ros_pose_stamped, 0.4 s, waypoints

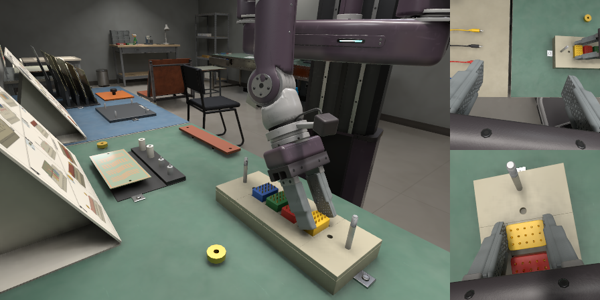R 370 126 57, 15 53 -84, 96 -27 0, 43. L 301 379 352, 53 -23 -82, -40 -92 0, 94. Base. Camera 749 232 324, -73 -56 -39, -62 79 2
right_pose: {position: {x: 0.3704, y: 0.1263, z: 0.0566}, orientation: {x: -0.762, y: -0.580, z: -0.229, w: 0.172}}
right_gripper: {position: 0.0425}
left_pose: {position: {x: 0.3012, y: 0.3786, z: 0.3518}, orientation: {x: 0.932, y: -0.196, z: 0.298, w: 0.060}}
left_gripper: {position: 0.0940}
base: {forward: 0.0000, left: 0.0000, turn_left: 0.000}

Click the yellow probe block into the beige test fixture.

right_pose: {position: {x: 0.3703, y: 0.1267, z: 0.0567}, orientation: {x: -0.762, y: -0.580, z: -0.229, w: 0.172}}
right_gripper: {position: 0.0575}
left_pose: {position: {x: 0.3011, y: 0.3788, z: 0.3516}, orientation: {x: 0.932, y: -0.196, z: 0.298, w: 0.059}}
base: {forward: -0.0001, left: 0.0000, turn_left: 0.000}
